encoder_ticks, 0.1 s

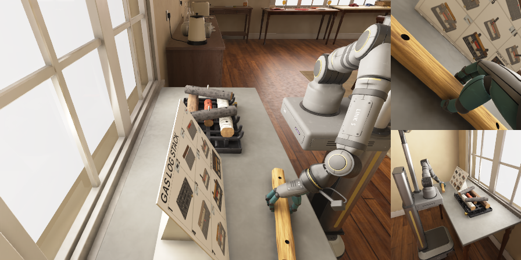R joints -84 52 -15 96 -43 39 122, 300 395 809, 1 0 -100, 98 -20 1, 36, tips 13 15 105, 18 63 105, 3 64 105. Torso joints 575. Base. Camera 540 818 1373, 2 -83 -56, -100 -2 -1
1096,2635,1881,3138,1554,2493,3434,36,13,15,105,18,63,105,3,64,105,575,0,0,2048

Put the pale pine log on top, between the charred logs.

1101,2543,1886,3172,1566,2537,3385,21,14,31,101,18,52,103,3,57,104,575,0,0,2048
